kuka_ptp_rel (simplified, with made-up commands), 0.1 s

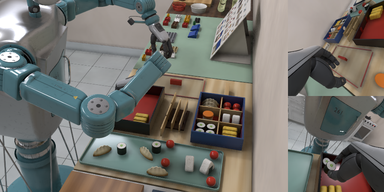R joints 87 26 -74 92 116 -100 -68, 408 -98 882, -15 -18 -97, -78 62 1, 12, tips 15 28 124, 15 67 125, 7 44 69. L joints 97 68 -81 112 86 -57 5, 529 259 911, 0 0 -100, -77 64 0, 40, tips 15 -20 124, 21 -74 125, 4 -74 125. Torso joints 203. Base. Camera 550 -1079 1590, -6 83 -55, 100 6 -1

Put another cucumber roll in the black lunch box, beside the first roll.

R: PTP_REL {A1 -0.22, A2 -0.07, A3 -0.12, A4 -0.17, A5 -0.24, A6 0.11, A7 -0.22}
R: GRIP(0.0)
L: PTP_REL {A1 -0.03, A2 -0.02, A3 -0.01, A4 -0.09, A5 0.04, A6 0.03, A7 -0.08}
L: GRIP(39.8)
